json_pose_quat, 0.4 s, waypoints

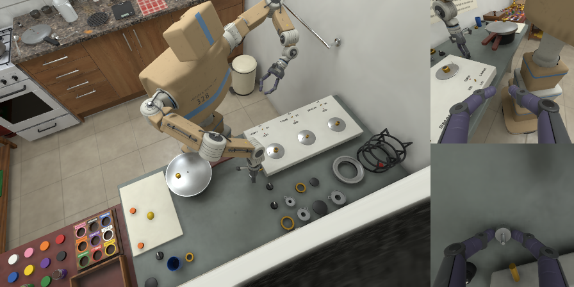R 449 -140 816, 0 0 -100, -63 77 0, 24, tips 0 -19 146, 0 21 146. L 264 252 1005, -10 -84 -53, -99 12 0, 18, tips 0 18 146, 0 -17 147. Base. Camera 606 -525 1970, -34 33 -88, 80 60 -8
{"right": {"position": [0.449, -0.140, 0.816], "rotation": [0.001, -0.337, 0.942, 0.001], "gripper": 0.024, "thumb": [0.000, -0.019, 0.146], "index": [0.000, 0.021, 0.146]}, "left": {"position": [0.264, 0.252, 1.005], "rotation": [0.363, 0.580, -0.654, 0.323], "gripper": 0.018, "thumb": [0.000, 0.018, 0.146], "index": [0.000, -0.017, 0.147]}, "base": [0.000, 0.000, 0.000]}

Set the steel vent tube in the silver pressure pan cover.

{"right": {"position": [0.449, -0.140, 0.815], "gripper": 0.006, "thumb": [0.000, -0.012, 0.143], "index": [0.000, 0.011, 0.143]}, "left": {"position": [0.265, 0.251, 1.005]}}
